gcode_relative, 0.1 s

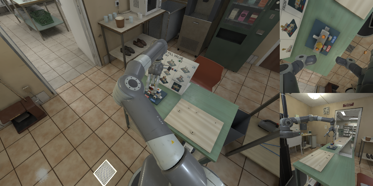R 677 235 207, 0 0 -100, -100 2 0, 50, tips 0 -38 159, 30 123 158, 0 35 161, -30 123 159. Base. Camera 13 176 878, 61 16 -78, 25 -97 0

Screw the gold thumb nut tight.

G91 G1 X-5.6 Y2.9 Z10.0 A0.1 B-0.1 C5.4 S50.6
